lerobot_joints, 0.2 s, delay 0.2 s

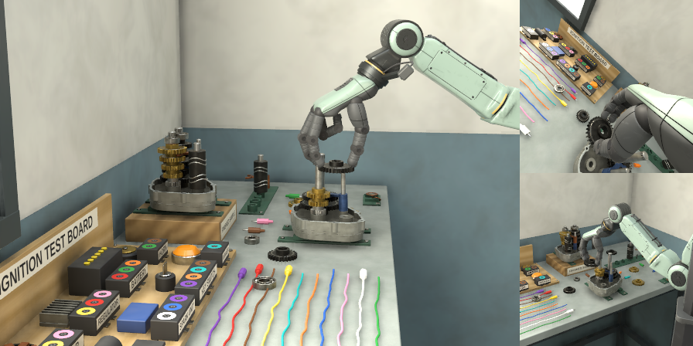R joints -63 12 111 -1 -86 2, 322 500 190, 1 1 -100, 49 87 1, 47, tips 19 23 148, 31 88 149, 8 92 150, -14 51 67. Torso joints 788. Base. Camera -805 1357 457, 84 -51 -21, -52 -85 0
{"j1.pos": -62.6, "j2.pos": 12.3, "j3.pos": 111.0, "j4.pos": -1.1, "j5.pos": -85.7, "j6.pos": 1.5, "grip.pos": 41, "thumb_x.pos": 18.8, "thumb_y.pos": 23.4, "thumb_z.pos": 148.4, "index_x.pos": 30.7, "index_y.pos": 87.8, "index_z.pos": 149.5, "middle_x.pos": 7.6, "middle_y.pos": 92.0, "middle_z.pos": 149.7, "ring_x.pos": -13.6, "ring_y.pos": 51.2, "ring_z.pos": 67.3, "t1.pos": 788.2, "forward.pos": 0.0, "left.pos": 0.0, "turn_left.pos": 0.0}

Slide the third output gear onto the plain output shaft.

{"j1.pos": -50.5, "j2.pos": 16.1, "j3.pos": 110.7, "j4.pos": 6.4, "j5.pos": -89.9, "j6.pos": -9.0, "grip.pos": 28, "thumb_x.pos": 24.3, "thumb_y.pos": 68.2, "thumb_z.pos": 132.6, "index_x.pos": 28.7, "index_y.pos": 67.9, "index_z.pos": 144.1, "middle_x.pos": 7.7, "middle_y.pos": 68.4, "middle_z.pos": 142.1, "ring_x.pos": -13.6, "ring_y.pos": 51.3, "ring_z.pos": 67.2, "t1.pos": 788.3, "forward.pos": 0.0, "left.pos": 0.0, "turn_left.pos": 0.0}
